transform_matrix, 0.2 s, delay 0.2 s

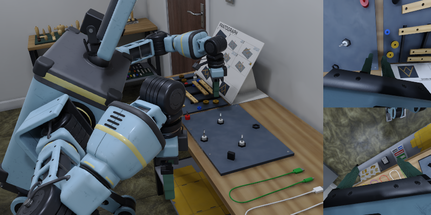R 349 -384 231, 0 0 -100, 0 100 0, 110. L 532 316 87, 0 0 -100, -5 100 0, 25. Base. Camera 386 -995 744, -6 88 -48, 100 3 -8
right matrix: -1.000 0.000 0.003 0.349 0.000 1.000 -0.005 -0.384 -0.003 -0.005 -1.000 0.231; gripper: 0.110
left matrix: -0.999 -0.050 0.002 0.532 -0.050 0.999 -0.003 0.316 -0.002 -0.003 -1.000 0.087; gripper: 0.025
base: 0.000 0.000 0.000

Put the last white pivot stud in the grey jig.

left matrix: -0.970 0.241 -0.005 0.520 0.241 0.970 -0.001 0.378 0.005 -0.002 -1.000 0.087
